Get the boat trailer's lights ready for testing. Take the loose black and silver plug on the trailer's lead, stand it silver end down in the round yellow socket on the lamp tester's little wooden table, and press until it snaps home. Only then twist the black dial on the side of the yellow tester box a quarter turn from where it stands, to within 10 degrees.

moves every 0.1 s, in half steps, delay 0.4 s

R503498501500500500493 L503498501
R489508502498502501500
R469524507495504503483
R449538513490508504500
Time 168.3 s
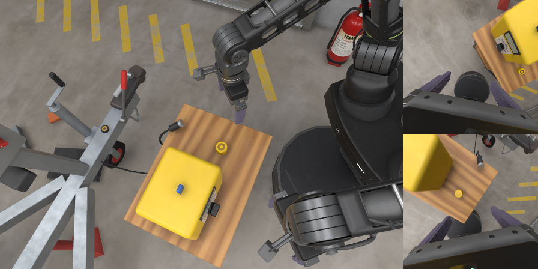C567 R507683354500600500465500594110e583595386 L535669264500600500464500593110e618596280

R434548515489510505479
R426554517487510506500
R424554518487512506486
R423554519485512507500
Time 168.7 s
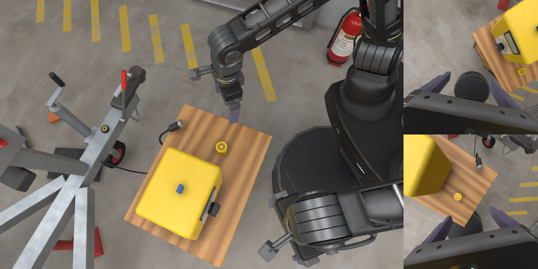C567 R502687354499600497467502594098e581596385 L535669264500600500464500593110e618596280

R422556518486512508489
R423554517488512507500
R428550516487510506494
R438544514488508507500
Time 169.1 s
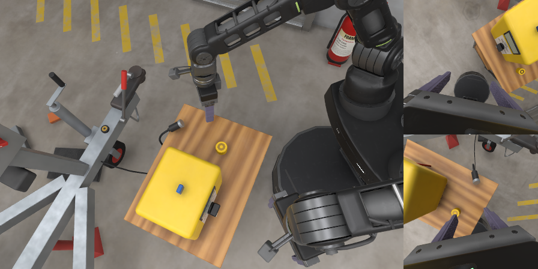C567 R485699358496599488475510596071e569603380 L535669264500600500464500593110e618596280

R452534510490508506500
R471520506
R489506502
R500498500499502503500
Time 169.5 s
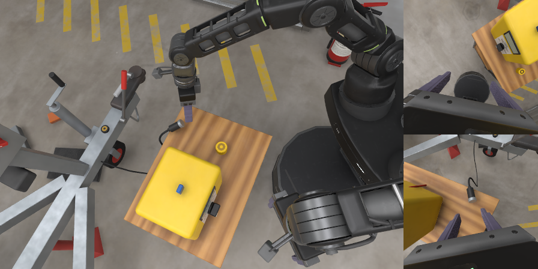C567 R468711362491597479482519597056e555614380 L535669264500600500464500593110e618596280

hold
hold
R500512496
R496532490500500500497
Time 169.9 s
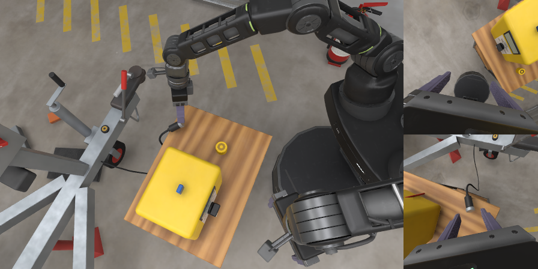C567 R463715363489597476485522596056e550620381 L535669264500600500464500593110e618596280

R497544488
R497546488499500503500
R497542488
R498540489
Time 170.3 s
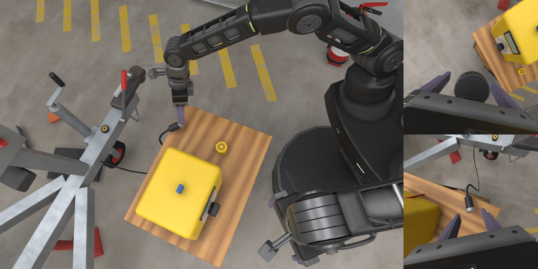C567 R462717362488596476485522596056e550620381 L535669264500600500464500593110e618596280

R498526492
R500510496
hold
R503498501501498502460
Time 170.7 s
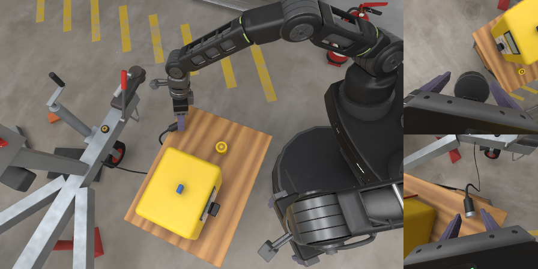C567 R461728359488596476485522596053e547625380 L535669264500600500464500593110e618596280

R503498501501498502460
R502496499500500500460
hold
R502498499500500500460
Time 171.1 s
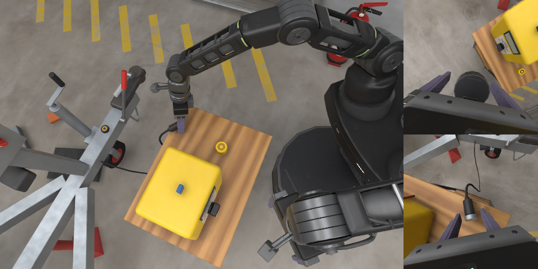C567 R461730359487596476485522596053e546627379 L535669264500600500464500593110e618596280

R503498501500500500460
R503498501
hold
L502500499500500500495
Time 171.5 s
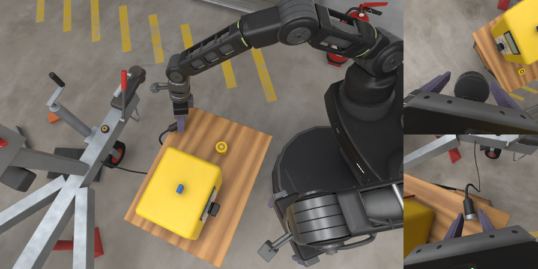C567 R461730359487596476484522596035e546627379 L535669264500600500464500593110e618596280

R505484497497498507500 L504500510503502505500
R510460496491496515500 L504500526505508511489
R513440494485496521500 L505500539509512518500
R517438494481494526500 L504502549511514521490
R518454491480492529500 L504504556512516523500
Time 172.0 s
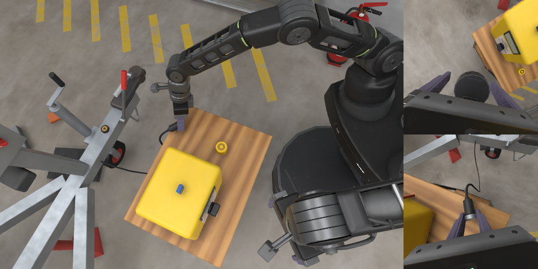C567 R461730359487596476484522596030e546627379 L535669264500600500464500593110e618596280

R516476492479492531500 L503504559513518525494
R516488492479492531500 L499504559514518527500
R519492493478492530500 L492508564514516527496
R519494493477492531500e519512580 L482512570514516527500
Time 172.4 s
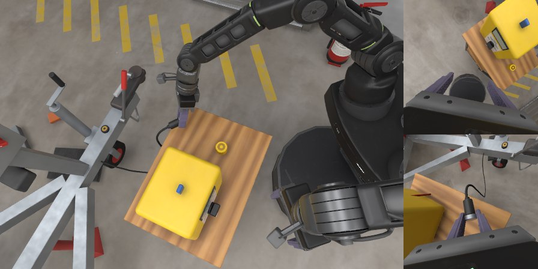C567 R463720358474590466477529593030e554616387 L535670272489599506473491596091e627593277

R517494494478492532500e515524582 L471518572513516525500
R517492494479492531500e515536585 L460524572512516523500
R520490495479492531500e513542579 L450530571512516523500
R519488493478492532500e506544564 L442532571511514521500
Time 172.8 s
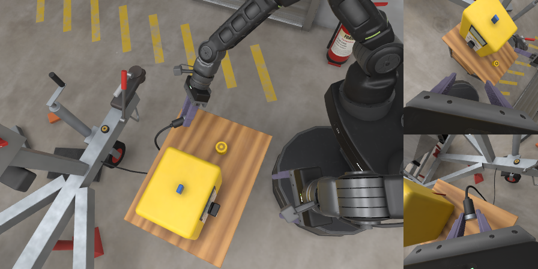C567 R467717356458576451464536586030e561612403 L534672286471594518489478597081e637593272

R517488494478492532500 L440532567510512520500
R520490495478492532500 L439532565509510518500
R522490494479492534500 L438532564510510517495
R522490494479492534500 L439534565512512519500
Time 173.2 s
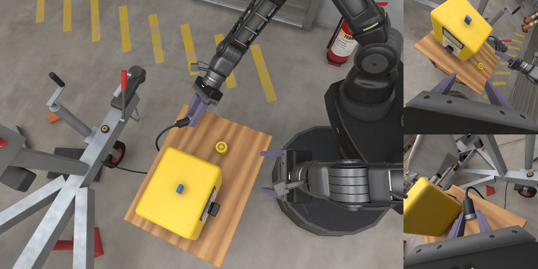C567 R471716355446556438451539578030e564618420 L525677302458585531506469595081e634593274

R522490494478492532500 L441534564510512520486
R525492494479490531500 L445532567510512520500
R526492496479492531500 L448532572510512520489
R526490493479492531500 L452532571510512520500
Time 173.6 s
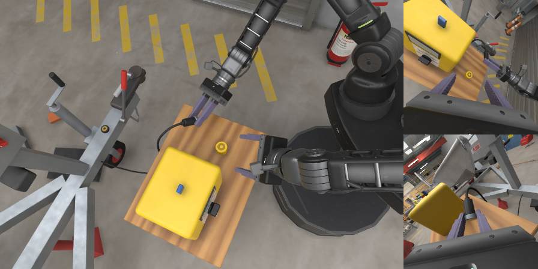C567 R475714354439531427438538568030e564628430 L511685317450577540518464591081e620595278

R525490494479492531500 L459530570512512519492
R523492495482492528500 L464524560510510517500
R520494497485494521500 L470518547508508514500
R515494498491496512500 L482508528506504510500
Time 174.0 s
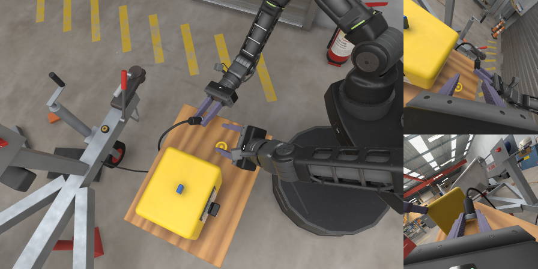C567 R480713353439504421425532559030e562641436 L498693333445567550532462587058e605604276

R508496498497498507500 L494502509
L500498500
hold
hold
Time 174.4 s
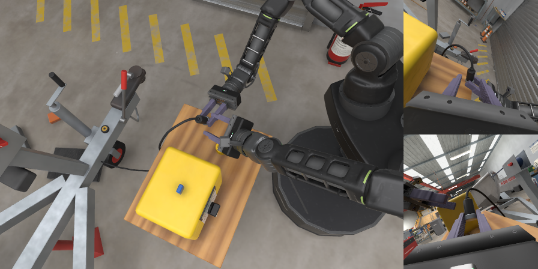C567 R484711352445482419417524551030e560654439 L489699346442557558543461581050e592617269

hold
R502496499
R503494498 L503496498
hold
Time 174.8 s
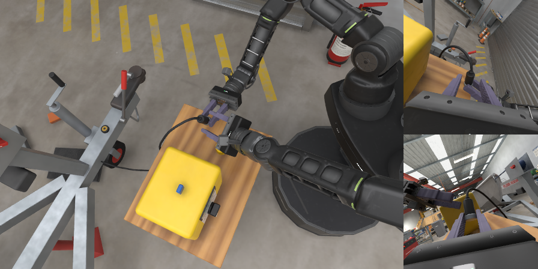C567 R485711352446479419416522550030e559656439 L488699348441555559544461581050e590620266

hold
L503498498
hold
L501500502
L492508510502500499500
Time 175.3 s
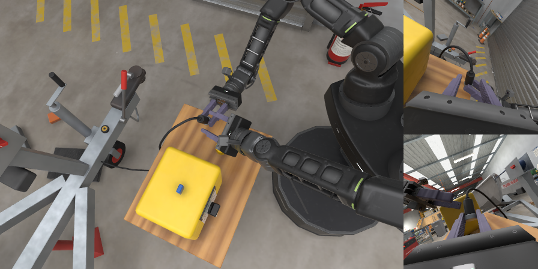C567 R485711352446480419416522550030e560656439 L488699348441555559544461581050e590620266

L483516518502500499497
L479520523502500499500
L479520523502500499500
L481518519
L486514516e484516524
L493506507e491508515
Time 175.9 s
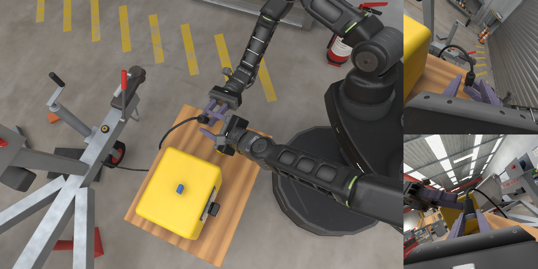C567 R485711352446480419416523550030e560656439 L486701350441555560544460580050e588622268

L499498503503500501500e497502507
Le498502501
L503498498500500500460
L503498498500500500460
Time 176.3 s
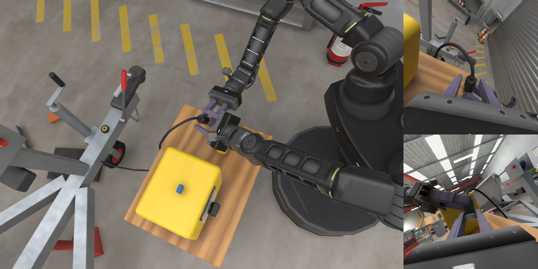C567 R485711352446480419416522550030e560656439 L481706354442555560544459580047e583627273

L502498499500500500460
L502498499500500500460
hold
hold
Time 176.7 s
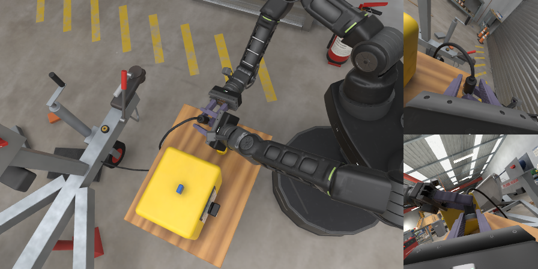C567 R485711352446480419416523550030e560656439 L481706355442554561544459580047e583627274

hold
hold
hold
hold
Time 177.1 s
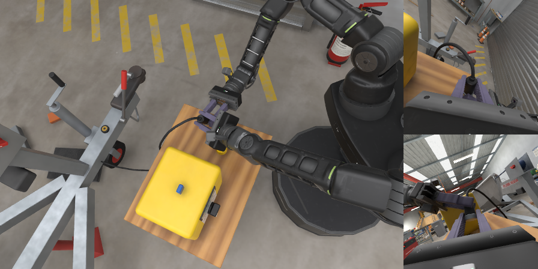C567 R485711352446480419416522550030e560656439 L481706355442554561544458580026e583626275

R503498498498500501516
hold
hold
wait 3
R505498504
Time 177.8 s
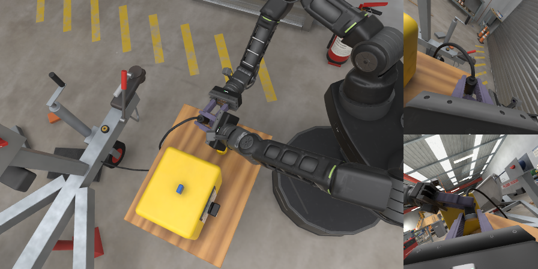C567 R485711352446479419416523550039e560656439 L481706355442555561544458579026e583626275

R518502522e517506516
R531508542e536508532
R542510561503500501500e555506544
R543506570508500498500e569496547 L505498497499498503500
R527488568515500491500e563454530 L515500486494496509500
